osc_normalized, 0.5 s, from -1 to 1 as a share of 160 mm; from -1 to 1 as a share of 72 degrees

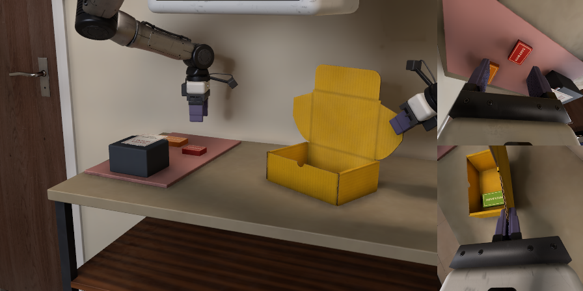R 428 -147 174, 21 73 -64, 95 -30 -2, 2. L 467 439 121, 0 0 -100, -91 -42 0, 71. Base. Camera -752 -427 451, 80 53 -27, 55 -84 0

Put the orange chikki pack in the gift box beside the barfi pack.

[0.000, 0.000, 0.000, 0.000, 0.000, 0.000, 0.99, 0.093, 0.678, -0.147, -0.002, 0.002, -0.229, -0.51, 0.000, 0.000, 0.000]
